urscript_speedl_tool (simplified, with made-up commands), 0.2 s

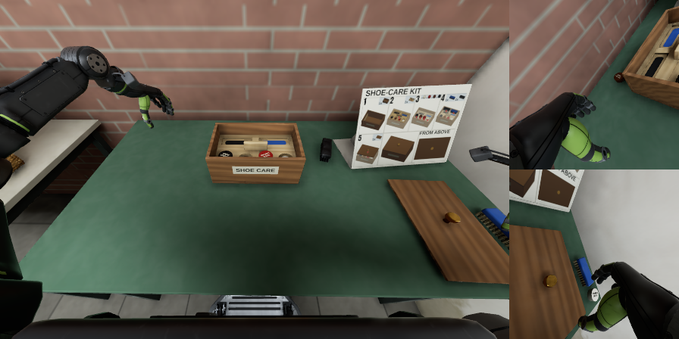R 620 378 180, 17 94 -30, 88 0 47, 73, tips 15 3 125, 24 90 125, 6 90 125, -10 40 66, -22 39 59. L -330 329 529, 0 100 0, -42 0 -91, 75, tips 15 -2 125, 21 -92 125, 4 -92 125, -13 -92 122, -27 -92 108. Base. Head 0 49. Camera 529, 0 75 66, 100 0 0

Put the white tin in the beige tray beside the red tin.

right: speedl(in_tool([-0.154, 0.130, 0.088, 0.03, -0.05, 0.08]), a=5)
right: rq_move(61)
right: set_thumb([0.000, 0.000, 0.000])
right: set_index([0.000, 0.006, 0.000])
right: set_middle([0.000, 0.000, 0.000])
right: set_ring([0.000, 0.000, 0.000])
right: set_little([0.000, 0.000, 0.000])
left: speedl(in_tool([0.000, 0.000, 0.000, 0.00, 0.00, 0.00]), a=5)
left: rq_move(55)
left: set_thumb([0.000, 0.000, 0.000])
left: set_index([0.000, 0.000, 0.000])
left: set_middle([0.000, 0.000, 0.000])
left: set_ring([0.000, 0.000, 0.000])
left: set_little([0.000, 0.000, 0.000])
set_base([0.000, 0.000, 0.00])
set_head([0.00, 0.00])
